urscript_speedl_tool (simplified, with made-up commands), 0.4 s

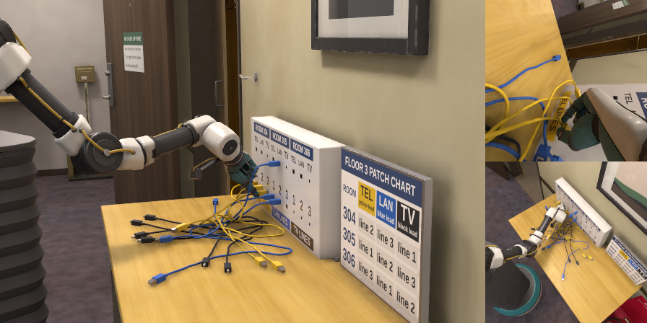R 20 428 1759, 60 79 15, -25 0 97, 3, tips 16 33 124, 16 59 126, 6 44 74, -10 40 66, -21 39 59. Base. Camera 496, 0 19 98, 100 2 0

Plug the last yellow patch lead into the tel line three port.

speedl(in_tool([-0.007, 0.001, 0.000, 0.00, 0.00, 0.00]), a=5)
rq_move(255)
set_thumb([0.007, 0.063, -0.028])
set_index([0.011, -0.057, -0.030])
set_middle([0.001, 0.000, -0.006])
set_ring([0.000, 0.000, -0.006])
set_little([-0.001, 0.000, -0.005])
set_base([0.000, 0.000, 0.000])
